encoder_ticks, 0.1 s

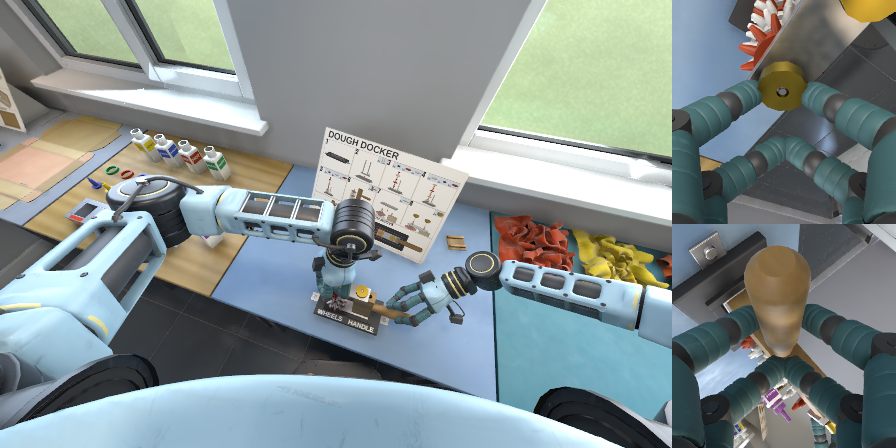R joints 54 66 -101 105 133 -47 -148, 288 -135 100, -27 78 -57, -74 21 64, 19, tips 18 -20 131, 19 16 131, -19 6 130, -19 -5 131. L joints 71 18 -93 112 -105 100 -67, 315 34 181, -7 20 -98, -95 -32 0, 20, tips 18 17 129, 19 -19 131, -19 -3 126, -19 6 126. Torso joints 815. Base. Camera 125 4 703, 56 4 -83, 6 -100 0
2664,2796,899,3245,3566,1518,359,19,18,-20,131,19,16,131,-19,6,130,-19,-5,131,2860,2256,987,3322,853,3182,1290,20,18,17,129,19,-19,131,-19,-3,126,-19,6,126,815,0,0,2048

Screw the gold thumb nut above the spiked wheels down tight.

2664,2796,899,3245,3566,1519,359,4,18,-8,127,20,-4,122,-19,-12,121,-19,13,121,2881,2252,966,3333,837,3170,1148,5,18,-13,112,19,28,96,-19,26,101,-19,-25,102,815,0,0,2048
